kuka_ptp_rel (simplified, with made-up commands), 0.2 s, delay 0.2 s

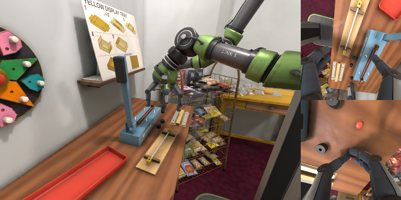R joints 10 17 58 31 -100 50, 504 -236 17, -1 0 -100, 48 -88 -1, 1, tips 0 -10 145, 12 5 145, -12 12 147. L joints -24 -12 116 -21 -70 -147, 425 107 167, 0 0 -100, 99 13 0, 101, tips 0 59 146, 12 -58 147, -12 -58 147. Torso joints 826. Base. Camera 296 620 382, 31 -88 -35, -94 -34 2

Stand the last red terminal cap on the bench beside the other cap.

R: PTP_REL {A1 0.03, A2 -0.15, A3 0.54, A4 0.02, A5 -0.34, A6 0.17}
R: GRIP(0.0)
L: GRIP(100.5)
